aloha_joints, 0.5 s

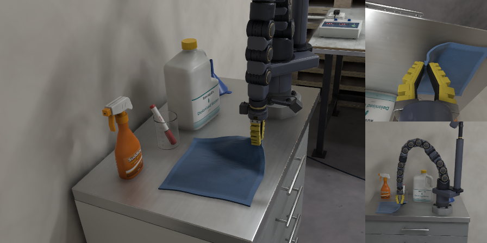R joints 39 13 -2 32 15 4 81, 256 -201 83, 1 -1 -100, 75 -67 1, 1. Camera 1040 -616 638, -84 23 -49, 31 95 -9
[0.673, 0.226, -0.032, 0.565, 0.260, 0.066, 1.412, 0.01]

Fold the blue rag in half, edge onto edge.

[0.716, 0.257, -0.092, 0.462, 0.267, 0.173, 1.431, 0.02]
